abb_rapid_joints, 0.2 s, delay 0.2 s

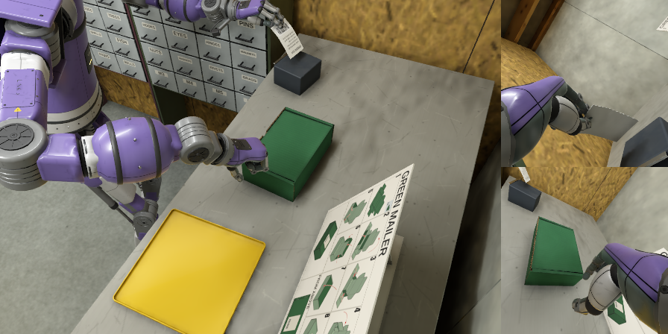R joints 86 84 -84 103 92 -36 -10, 469 -367 164, 8 4 -100, 90 43 9, 24, tips 15 19 124, 15 74 125, 6 43 74, -10 40 66. L joints 30 46 -29 102 -68 -7 100, 582 201 184, 84 -17 -52, -42 39 -82, 0, tips 15 -43 124, 23 -54 125, 6 -54 125, -10 -43 56. Torso joints 505. Base. Camera 478 -971 914, -1 64 -77, 100 -4 -5
T_ROB_R: MoveAbsJ [86.5,83.9,-84.1,102.9,92.3,-36.5,-10.4], vmax, fine, tool0;
T_ROB_R: g_MoveTo 24.4;
T_ROB_R: Set_thumb [14.9,19.5,124.2];
T_ROB_R: Set_index [15.3,74.3,125.2];
T_ROB_R: Set_middle [6.2,43.4,74.3];
T_ROB_R: Set_ring [-9.8,40.3,65.9];
T_ROB_L: MoveAbsJ [30.3,46.0,-29.1,101.7,-67.5,-7.3,99.6], vmax, fine, tool0;
T_ROB_L: g_MoveTo 0.0;
T_ROB_L: Set_thumb [14.6,-43.0,123.6];
T_ROB_L: Set_index [23.3,-54.3,125.1];
T_ROB_L: Set_middle [5.7,-53.6,124.7];
T_ROB_L: Set_ring [-10.1,-43.0,55.7];
Set_torso [505.2];
Set_base [0.0,0.0,0.0];

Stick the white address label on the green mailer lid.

T_ROB_R: MoveAbsJ [86.6,81.8,-83.9,100.2,94.6,-37.8,-13.7], vmax, fine, tool0;
T_ROB_R: Set_thumb [15.0,19.4,124.2];
T_ROB_R: Set_index [15.3,74.4,124.9];
T_ROB_R: Set_middle [6.1,43.6,74.1];
T_ROB_R: Set_ring [-9.8,40.4,65.9];
T_ROB_L: MoveAbsJ [40.3,51.4,-46.5,103.0,-66.1,-19.4,104.5], vmax, fine, tool0;
T_ROB_L: Set_thumb [17.7,-53.0,119.6];
T_ROB_L: Set_index [22.3,-47.3,122.1];
T_ROB_L: Set_middle [6.0,-48.1,121.8];
T_ROB_L: Set_ring [-10.0,-42.2,56.5];
